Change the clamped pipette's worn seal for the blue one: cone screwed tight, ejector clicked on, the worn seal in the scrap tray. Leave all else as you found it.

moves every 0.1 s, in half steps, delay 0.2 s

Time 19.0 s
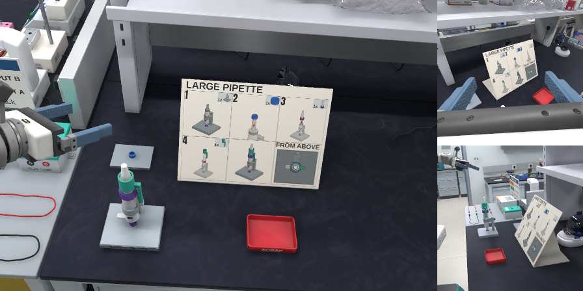C547 R456633387565529570576480438110e413616253

hold
R500502500506502508500
R503508501514508522494
R504516503523512535500
R505520504530516545497
R505522504535518554500
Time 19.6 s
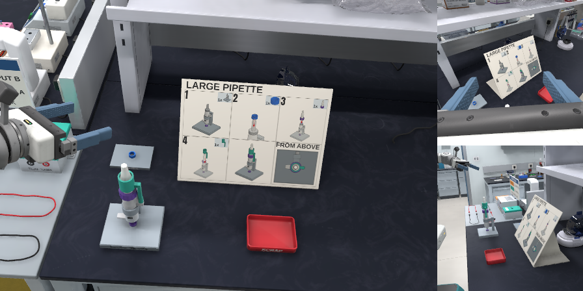C547 R456636388564532570573503432101e413615254

R505524504537520558496
R505524504537522559500
R505524504537524559496
R505526504535526559500
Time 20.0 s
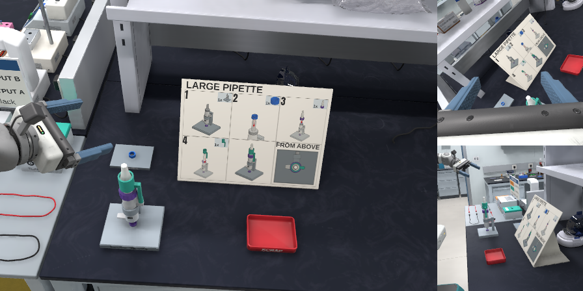C547 R457640388560539570554545429097e411615255

R505526504533526559496
R505524504533528559500
R505524504533528559496
R505524504533530559500
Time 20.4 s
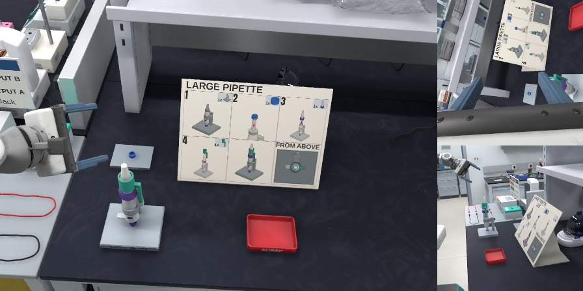C547 R459646389554547570506581442085e409614257

R505524504530532559496
R505524504529532560500
R505524504528534558496
R505524504528534558500
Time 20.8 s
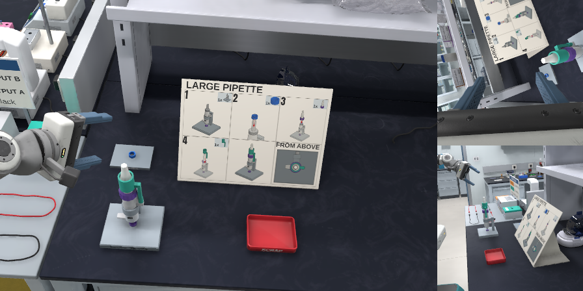C547 R459651390549552570463585462081e408614260

R504524503526536559496
R504524503526536559500
R505524504525538557496
R505526504522540556500
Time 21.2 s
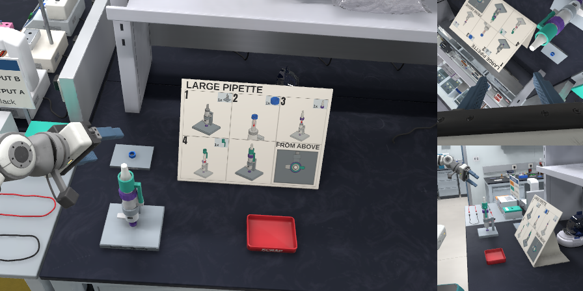C547 R460656391543559569423563494073e407613263

R505524504520540557500
R504522503519538553500
R504520503516534548496
R502516504513528538500
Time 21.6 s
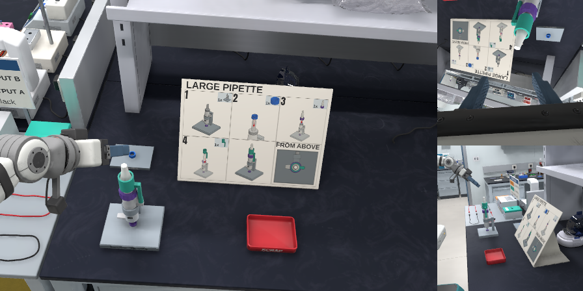C547 R461662392536565567407520531065e407612267

R501512502511520530500
R500508500507512519500
hold
hold
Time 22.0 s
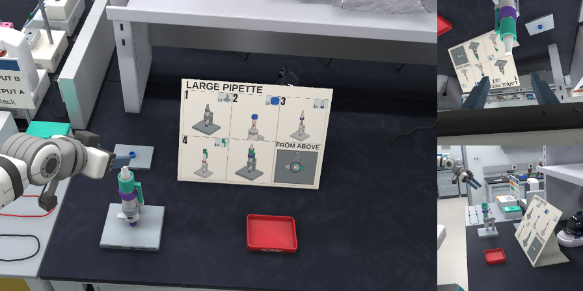C547 R462664392532567567410500543065e407612268

hold
R500504500
R500518500e500518500
R501534502e500536500
R500546500e501544502
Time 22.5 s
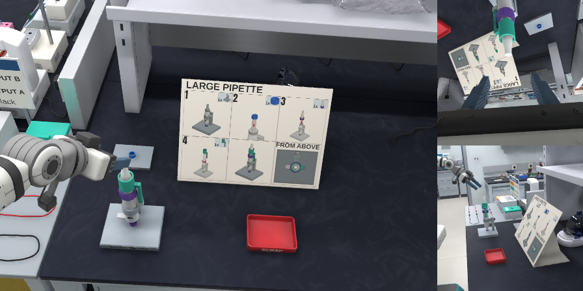C547 R462666392532567567410500543065e407613269

R500550500e501542502
R500546500e500542500
R500544500e500542500
R500540500e500542500
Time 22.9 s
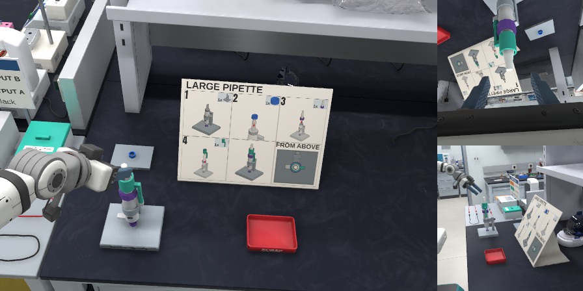C547 R462675393532567567410500543065e407622269

R500538500e500542500
R500528500e499542498
R500512500
hold
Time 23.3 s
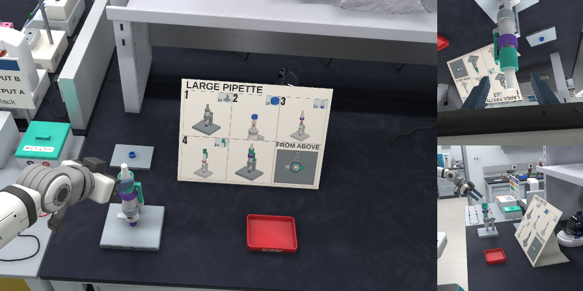C547 R462684393532567567410500543065e407631269

hold
hold
hold
R506514512500502500493
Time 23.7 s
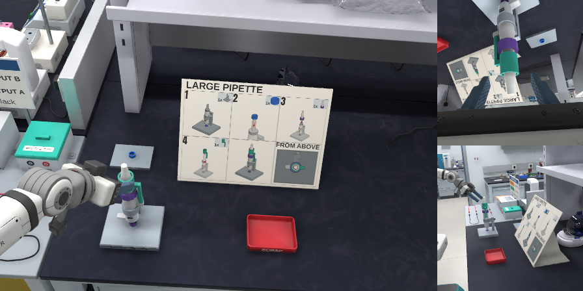C547 R462685393532567567410500543065e407632269

R513528525500502500486
R517534532
R516532528500502500483
R513524520
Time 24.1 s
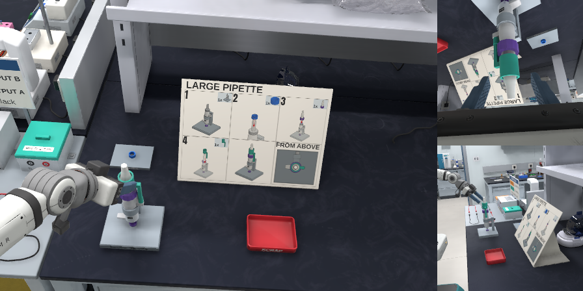C547 R464689397533567567410500544056e409631274

R508518516
R504508507
R502502504
R500500500
